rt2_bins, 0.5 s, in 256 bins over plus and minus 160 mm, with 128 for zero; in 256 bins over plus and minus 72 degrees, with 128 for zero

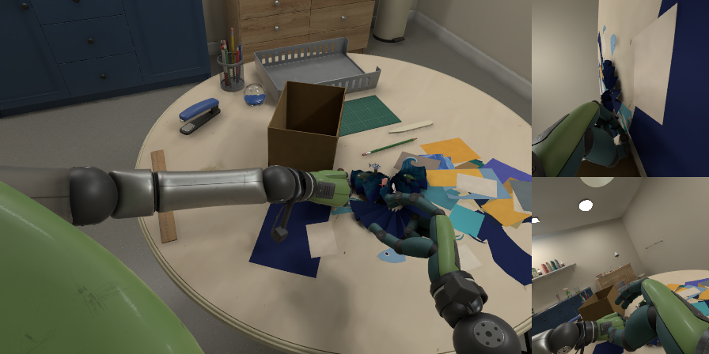R 512 -140 190, 29 91 -28, 91 -18 36, 39, tips 15 20 125, 24 73 125, 6 74 125, -10 40 66, -22 39 59. L 685 -3 14, 74 17 -65, -22 98 0, 5, tips 16 -33 124, 16 -61 125, 6 -44 74, -10 -40 65, -22 -39 59. Camera 73 -160 677, 62 34 -70, 47 -88 -1

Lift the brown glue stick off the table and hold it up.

0 128 128 128 128 128 128 152 128 128 128 128 128 128 128 128 128 128 128 128 128 128 128 122 125 137 128 128 128 255 131 118 124 129 137 124 128 128 125 128 128 125 129 128 125
